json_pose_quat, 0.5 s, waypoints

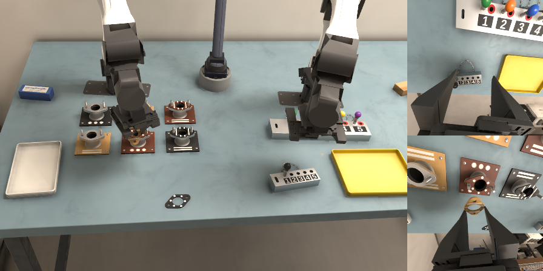R 334 -209 79, 12 15 -98, -49 87 7, 38. L 331 218 112, -4 2 -100, 2 100 2, 75. Camera 1092 -63 793, -73 3 -68, -2 100 6
{"right": {"position": [0.334, -0.209, 0.079], "rotation": [0.079, -0.247, 0.964, 0.056], "gripper": 0.038}, "left": {"position": [0.331, 0.218, 0.112], "rotation": [0.022, -0.010, -1.000, -0.009], "gripper": 0.075}}

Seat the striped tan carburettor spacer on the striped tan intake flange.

{"right": {"position": [0.321, -0.244, 0.082], "rotation": [0.069, 0.018, 0.997, -0.024], "gripper": 0.028}, "left": {"rotation": [0.022, -0.009, -1.000, -0.009]}}
